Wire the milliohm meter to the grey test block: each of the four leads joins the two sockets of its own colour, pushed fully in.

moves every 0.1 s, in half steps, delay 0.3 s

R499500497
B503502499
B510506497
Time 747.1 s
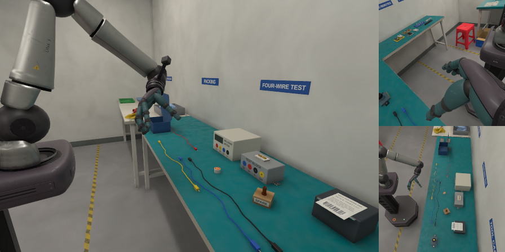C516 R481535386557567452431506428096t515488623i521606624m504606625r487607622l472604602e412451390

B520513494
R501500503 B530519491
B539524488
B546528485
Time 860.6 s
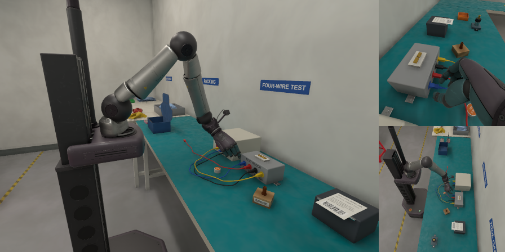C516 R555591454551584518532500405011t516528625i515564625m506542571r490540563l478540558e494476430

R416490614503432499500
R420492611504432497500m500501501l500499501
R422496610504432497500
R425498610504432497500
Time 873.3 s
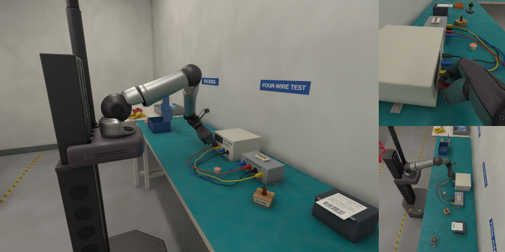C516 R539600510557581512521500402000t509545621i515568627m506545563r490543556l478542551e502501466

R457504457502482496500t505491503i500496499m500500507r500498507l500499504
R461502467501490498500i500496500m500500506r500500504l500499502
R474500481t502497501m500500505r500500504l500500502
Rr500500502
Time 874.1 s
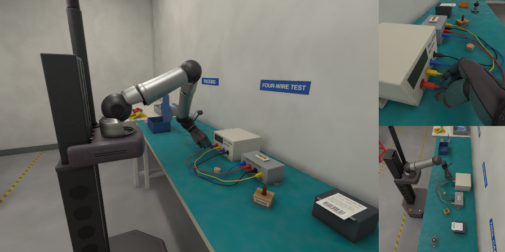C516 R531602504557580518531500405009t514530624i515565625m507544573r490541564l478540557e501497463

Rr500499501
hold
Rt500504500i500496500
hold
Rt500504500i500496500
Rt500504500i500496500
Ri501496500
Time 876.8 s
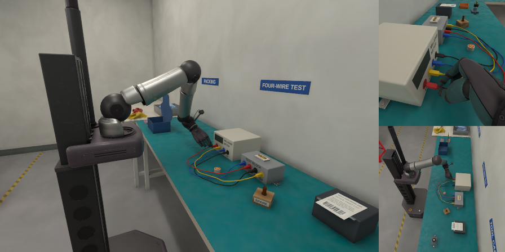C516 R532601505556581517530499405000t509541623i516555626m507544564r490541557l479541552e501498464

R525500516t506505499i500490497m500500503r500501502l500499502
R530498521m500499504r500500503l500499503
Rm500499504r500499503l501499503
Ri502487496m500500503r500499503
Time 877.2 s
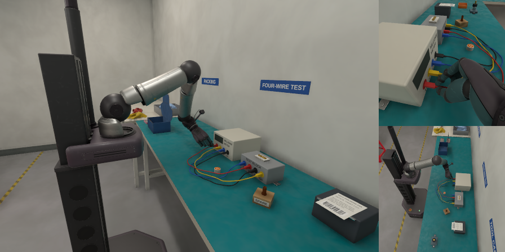C516 R533601505556581516529500404000t512541624i520555626m507545564r490542557l478542552e501498464

Rt503504499
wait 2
R515506510t503502499i502488496m500500501r500500501l500500501
R508506507t503496501i501495498m500500503r500500502l500500502
R503506504t502488501i500504498m500500505
R497504501t502486501i500506498r500500502l500500502e505504496
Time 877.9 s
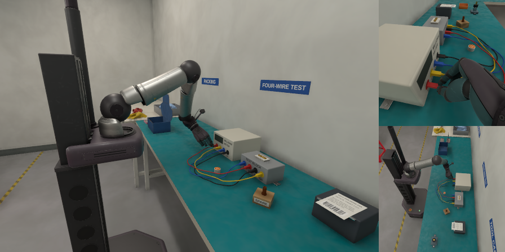C516 R534600506556581516529499404000t513544623i516558627m507544569r490541561l479540555e501498464

R496498500t502487501i500506499r500500502l500500502
R491490495i500504499m499500501r500500502
R486474492500498500500t500488500i499514499l500499501
R481458490i500512500r500499501
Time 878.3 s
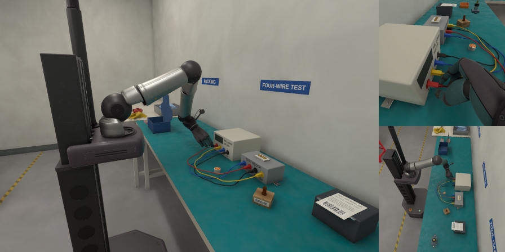C516 R534601507557580518530500405006t515532624i515563625m507544573r490541564l479540557e501498464

R472442485500496500500i500508501
R460428481500494500500t500497500i500501501l501499501
R444416474500494500500
R429410467500492500500
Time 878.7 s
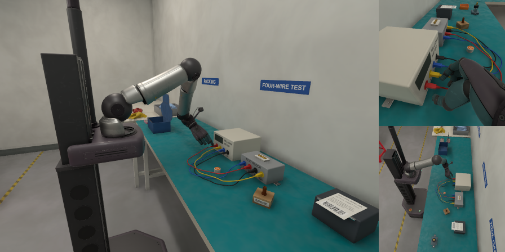C516 R531596506557580518531500405024t515521624i515575625m506544574r490540566l478539559e501495462

R419412461500492500500
R414416458500492500500e451424456
R417428460500494500500
R426442465500494500500
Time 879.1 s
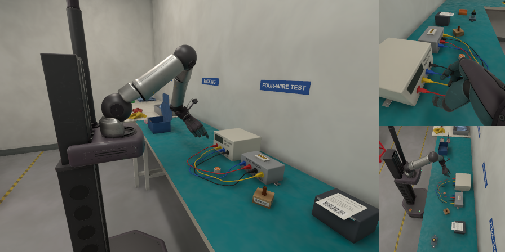C516 R521582502556580521535500406026t515519624i515575626m506544574r490540566l479539560e495483457

R438456471
R452468476500496500500
R470480484
hold
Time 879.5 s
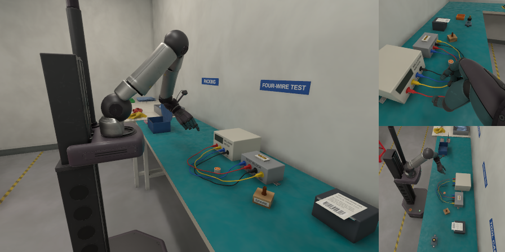C516 R508571495555580523539500408026t515519624i515575626m506544574r490540566l479539560e487470450

hold
hold
hold
hold
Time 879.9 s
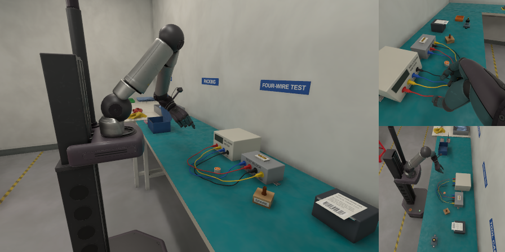C516 R503567493555580524540500408026t515519624i515575626m506544574r490540566l479539560e482466448

hold
hold
hold
hold
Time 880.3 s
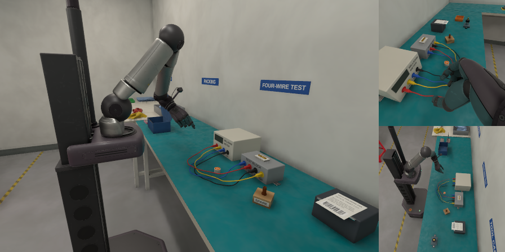C516 R503567493554580524540500408026t515519624i515575626m506544574r490540566l479539560e482466448

hold
hold
hold
hold
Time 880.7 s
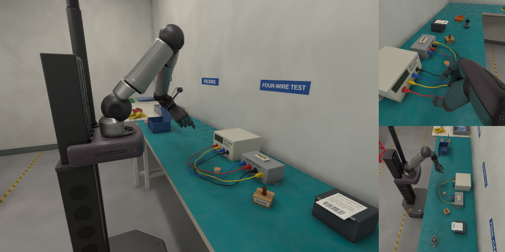C516 R503567493554580524540500408026t515519624i515575626m506544574r490540566l479539560e482466448

done
